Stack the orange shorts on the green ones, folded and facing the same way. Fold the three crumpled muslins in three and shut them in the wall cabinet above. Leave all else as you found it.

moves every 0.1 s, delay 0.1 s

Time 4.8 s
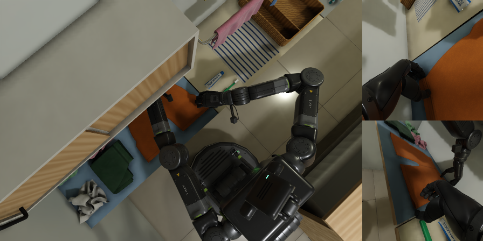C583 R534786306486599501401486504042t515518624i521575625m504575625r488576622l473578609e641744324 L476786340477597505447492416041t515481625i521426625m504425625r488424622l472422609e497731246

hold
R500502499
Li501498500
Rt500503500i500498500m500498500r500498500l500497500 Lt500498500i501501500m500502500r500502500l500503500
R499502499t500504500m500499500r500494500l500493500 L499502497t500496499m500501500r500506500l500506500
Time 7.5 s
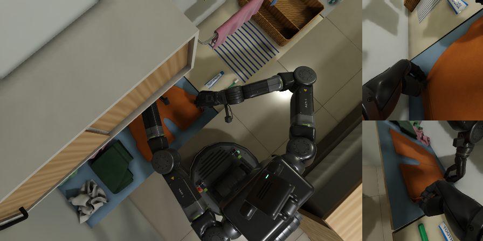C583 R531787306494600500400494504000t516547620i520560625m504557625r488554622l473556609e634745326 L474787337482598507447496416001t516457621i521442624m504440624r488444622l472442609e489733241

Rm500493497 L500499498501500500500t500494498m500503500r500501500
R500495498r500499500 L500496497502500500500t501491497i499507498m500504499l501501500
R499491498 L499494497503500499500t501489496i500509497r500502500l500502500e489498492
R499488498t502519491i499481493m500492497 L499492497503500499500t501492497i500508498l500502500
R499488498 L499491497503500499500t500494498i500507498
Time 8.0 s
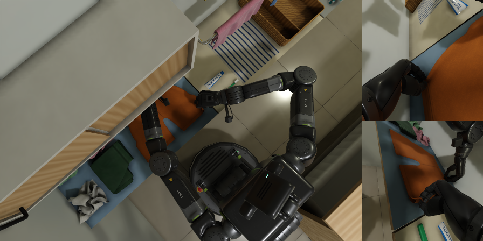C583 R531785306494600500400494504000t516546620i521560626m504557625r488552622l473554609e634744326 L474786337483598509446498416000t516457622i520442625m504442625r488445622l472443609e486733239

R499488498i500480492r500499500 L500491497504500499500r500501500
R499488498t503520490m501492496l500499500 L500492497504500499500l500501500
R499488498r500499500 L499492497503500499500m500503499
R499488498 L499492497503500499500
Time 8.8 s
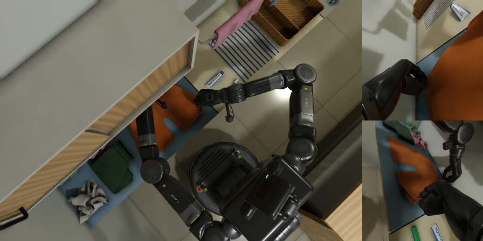C583 R530776306494600500400494504000t516547621i524558626m504556625r488551622l473553609e631741327 L474780336485597519447508416000t516457622i521442625m504442625r488447622l472445609e478734232

hold
R500499499 L501498499
hold
L500498498
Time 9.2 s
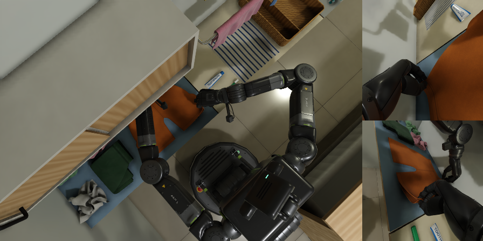C583 R530776306494600500400494504000t516547621i524558626m504556625r488551622l473553609e632741327 L474779336485597519447509416000t516457622i521442625m504442625r488447622l472445609e478734231

hold
hold
hold
R497488495500499499500 L498494497503500499500
R493478491500499498500 L496489495505500498500
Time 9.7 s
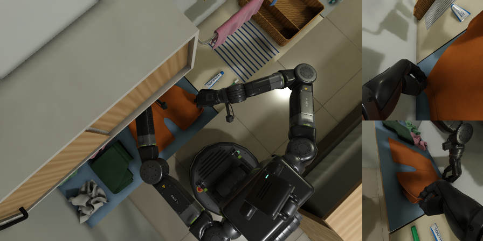C583 R530776306494600500400494504000t516547621i524558626m504556625r488551622l473553609e631741327 L474779336485597519447508416000t516457622i521442625m504442625r488447622l472445609e478734231

R491474489501498498500 L494486493506501498500
R491476488 L495487492506501498500
R491476489500499498500 L495488492506501498500
R490478488500498498500 L495489493506501498500
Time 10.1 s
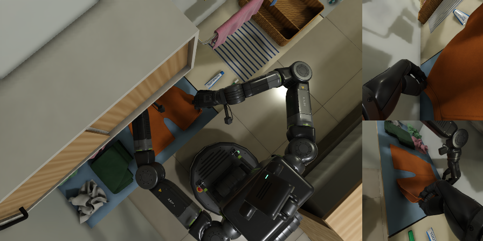C583 R527768302497600500400497502000t516547621i524558626m504556625r488551622l473553609e624737329 L472775335488596526446515417000t516457622i521442625m504443625r488447622l472445609e473735226

R489480488500498498500 L494489493506501498500
R489481488 L494490492505501498500
R488482487500498498500 L494491492505501498500
R488484486500497498500 L493492492505500498500
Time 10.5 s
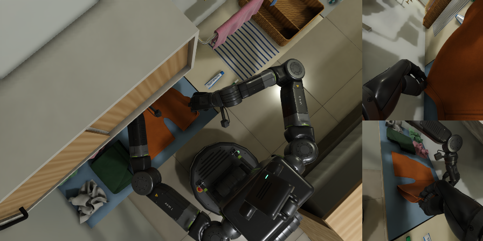C583 R522758297499600500400499500000t516547621i524558626m504556625r488551622l473553609e615733330 L469770332491593535445525420000t516457622i521442625m504443625r488447622l472445609e469736221

R486485485500497498500 L493492492505500498500
R486485485500497497500 L492492491504501498500
R485485484501497497500 L492493491504501498500
R484485483501497497500 L492493491504501498500
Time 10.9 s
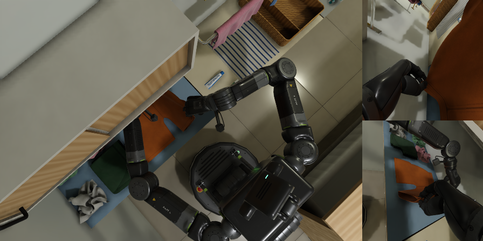C583 R517752292503600500400503495000t516547621i524558626m504556625r488551622l473553609e604729330 L466767329494591541446532422000t516457622i521442625m504443625r488447622l472445609e467738216

R483486483500497497500 L492493491504501498500
R483487483500497497500 L491493490504501498500
R483489482500497497500 L491495490504501498500
R483490482500497497500 L491496490504501498500
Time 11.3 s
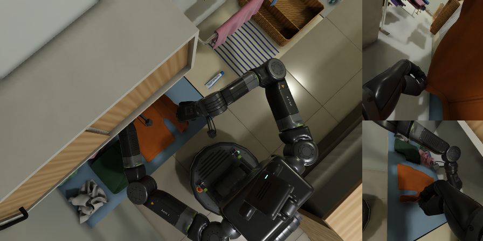C583 R510746285508600501401508491000t516547621i524558626m504556625r488551622l473553609e591724327 L462765326497588547446538425000t516457622i521442625m504443625r488447622l472445609e465741212

R483492482500497498500 L491495491504501498500e497502492
R483493482501497498500 L491496490503501498500
R483495483501497497500 L491497490503501499500
R483498483501497497500 L491499490503501498500
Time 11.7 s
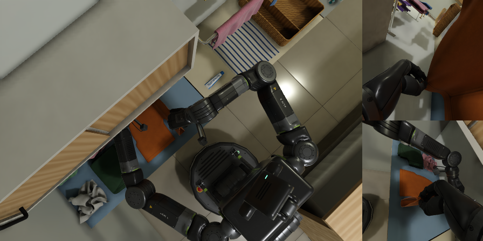C583 R502743278512599502402512486000t516547621i524558626m504556625r488551622l473553609e580720322 L458763322501586551446543428000t516457622i521442625m504443625r488447622l472445609e463742208

R483500483500497497500 L490500490503501498500
R483501482500497497500 L490501490502501498500
R482503482501497497500 L490502490502501498500t500493498i500507498
R482504482501497498500 L490502489502501498500
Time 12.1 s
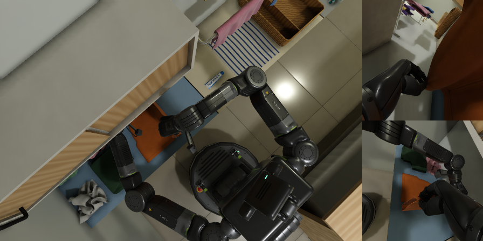C583 R494743270517598503403518482000t516547621i524558626m504556625r488551622l473553609e570718316 L454764318504584555446548431000t516457622i521442625m504443625r488447622l472445609e462745205

R482505483501497498500 L490503489502501498500
R483506483501497497500 L489503489502501498500t500492497i499508497m500503499l500501500
R484507483500497497500 L490503490502501498500
R484508484500498497500e484494483 L491504491502502498500m500504499r500501500
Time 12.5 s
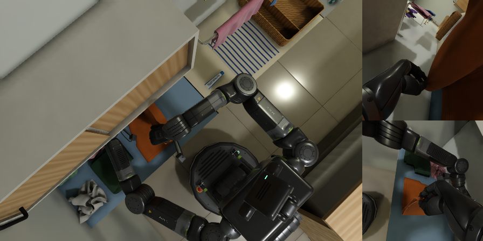C583 R486746263522597506405523478000t516547621i524558626m504556625r488551622l473553609e560717309 L449765313507582557447552433000t517457622i521442626m504443625r488447622l472445609e462747202

R485509485501498497500e486489483 L492504492502502498500
R486508486501498498500e488487484 L493504492
R487510486500497498500e487489483 L493504492501501499500
R487512487500498498500e488492483 L493505493501502498500i500509497
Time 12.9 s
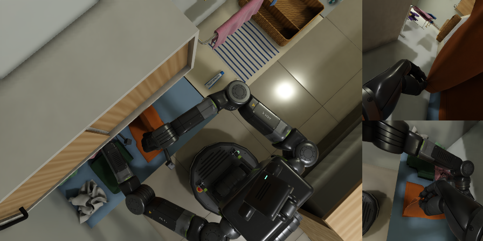C583 R479750257526596507407527475000t516547621i524558626m504556625r488551622l473553609e554713301 L445767310511580559447555436000t516457622i521442625m504443625r488448622l472446609e462748201

R487514488501498498500e488495482 L494505494
R488516488501498499500e487501482 L494506494500501499500
R489518488501498498500 L494507493500501499500
R489519489500498498500 L494507494500502498500
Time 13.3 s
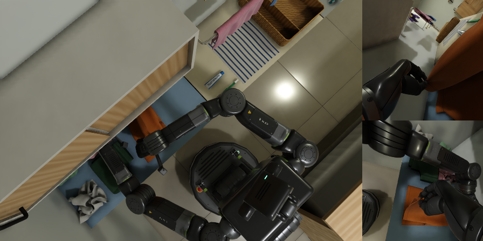C583 R473756252529595509409531472000t516547621i524558626m504556625r488551622l473553609e548710294 L441770307514579560447557437000t517457623i522443626m504443625r488448622l472446609e463749202

R490521490500498498500 L495508494500502498500
R491520491501498499500 L496507495t500490496i499509497
R495512494 L498504497501501500500t500492497
R499503497
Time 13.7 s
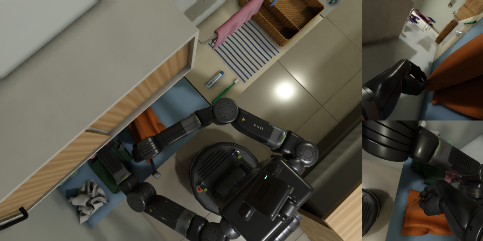C583 R468766247532594511411534470000t516547621i524558626m504556625r488551622l473553609e544715286 L438774304517578560447558439000t517457623i522443626m504443625r488448622l472446609e464749204

R502499500500500500500 L502497500500500500500t500491497
Ll500501500
hold
L501499500
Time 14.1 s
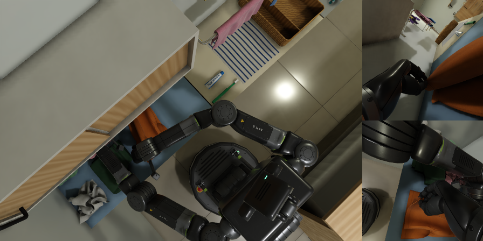C583 R468767247532594511411534470000t516547621i524558626m504556625r488551622l473553609e543716285 L438774304518578560447559439000t517457623i521443626m504443625r488448622l472446609e464748205

hold
Lr500501500
R503498500
hold
hold
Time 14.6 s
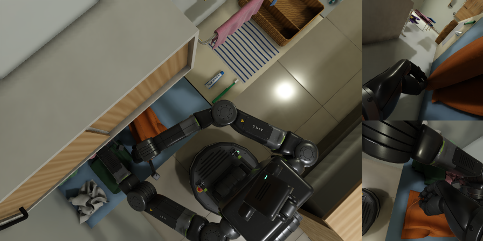C583 R468767247532594511411534470000t516547621i524558626m504556625r488551622l473553609e543716285 L438774304518578560447559439000t517457623i521443626m504443625r488449622l472447609e464748205

hold
R499503498499501501500 L500501498
R497507495499501502500 L499503496
R497510494499501503500 L498505495
R498510494499501503500 L498505495
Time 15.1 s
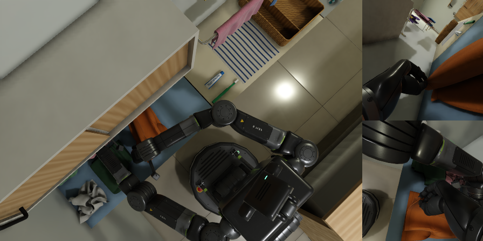C583 R467768246532594510410533470000t516547621i524558626m504556625r488551622l473553609e543717285 L438775304518578560447559439000t517457623i521443626m504443625r488449622l472447609e464749205

R498510495499501503500 L499505496
R498510495499501503500 L499504496
R499510496499502503500 L499504496
R500510497499502503500 L499504496
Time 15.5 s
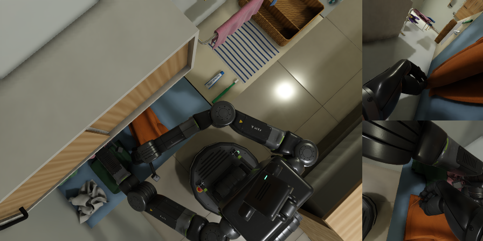C583 R465773244527596509409529471000t516547621i524558626m504556625r488551622l473553609e543720285 L436778302518578560447559439000t517457623i521443626m504443625r488449622l472447609e464749204

R500511498499502503500 L500505497
R500511498499502504500 L500505498
R501511498499502504500 L500505498
R501510498499501504500 L500504498
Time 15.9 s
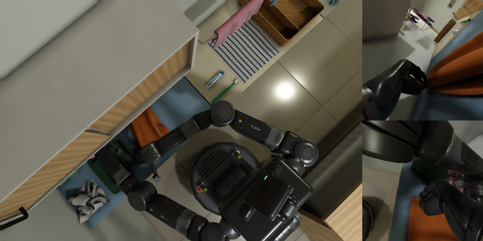C583 R464778243524597507407525474000t516547621i524558626m504556625r488551622l473553609e543722286 L435780301518578560447559439000t517457623i521443626m504443625r488449622l472447609e464750205

R501506499499501502500 L502502498
hold
R501499500
hold
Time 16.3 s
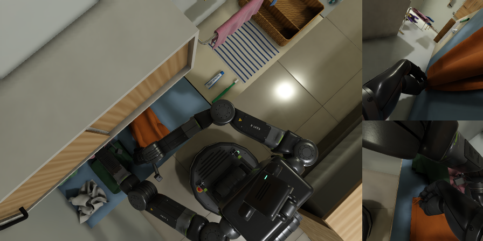C583 R464782242520598505405521475000t516547621i524558626m504556625r488551622l473553609e544724288 L435782300518578560447559439000t517457623i521443626m504443625r488449622l472447609e465750205

hold
hold
hold
L503498501
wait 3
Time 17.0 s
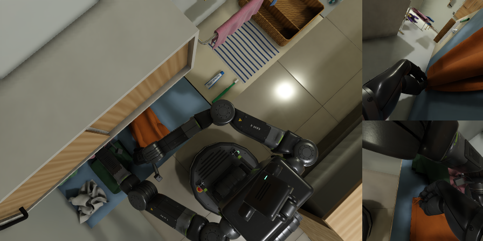C583 R464782242520598505405521475000t516547621i524558626m504556625r488551622l473553609e544724288 L435782300518578560447559439000t517457623i521443626m504443625r488449622l472447609e465750205

Rt502516492i496484494m501494497r500501500l500501500 Lt500493497i499507497m501502498r500498500l500499500
Rt500502499i497495497m501501499r499508500l499507501 Lt499503500i499500499m500497500r499492501l500493501
Rt500485503i498506499m500509500r500511500l499511501 Lt498514501i500492499m500491500r500488500l500488500
Rt500478504i500509500m500512501r500515500l501511500 Lt499517502i500490500m500490500r500485500l500487500
Rt500477503i500510500l501507499 Lt499514501i500490500m500492500l501492500
